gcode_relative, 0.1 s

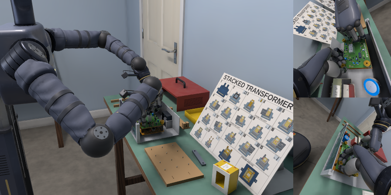R 459 -103 891, 0 0 -100, 1 100 0, 8, tips 12 35 124, 24 58 124, 6 58 124, -10 40 60, -21 40 55. L 531 15 890, 0 1 -100, -49 87 1, 8, tips 17 -35 124, 23 -57 124, 6 -59 124, -9 -40 61, -20 -40 55. Base. Camera 244 -1076 1397, 22 90 -37, 97 -24 -2

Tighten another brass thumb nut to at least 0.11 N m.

T1 G91 G1 X0.0 Y0.0 Z0.0 A0.1 B0.0 C-6.6 S0.0
T1 M100 (thumb) 1.1 0.7 0.2
T2 G91 G1 X-0.1 Y0.3 Z0.2 A-0.1 B0.0 C-6.6 S0.0
T2 M100 (thumb) -1.3 0.5 -0.3
T2 M100 (little) -0.5 0.2 -1.6
